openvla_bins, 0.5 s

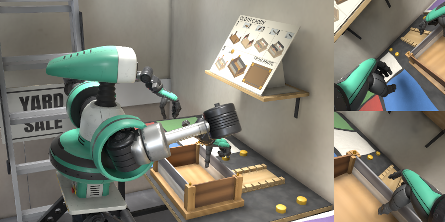R 205 201 1640, 6 89 45, 78 -32 53, 95, tips 15 -7 124, 23 99 126, 7 105 126, -9 40 68, -20 37 63. L 13 22 1816, -2 94 34, -97 6 -22, 30, tips 15 -25 125, 21 -70 126, 4 -70 125, -13 -69 121, -28 -72 109. Base. Camera 1660, 2 -94 -34

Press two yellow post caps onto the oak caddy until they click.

128 128 128 128 128 128 255 128 128 128 128 128 128 128 128 127 128 128 128 128 129 127 128 128 128 128 128 128 81 128 128 128 128 128 128 128 128 128 128 128 128 128 128 128 128 128 128
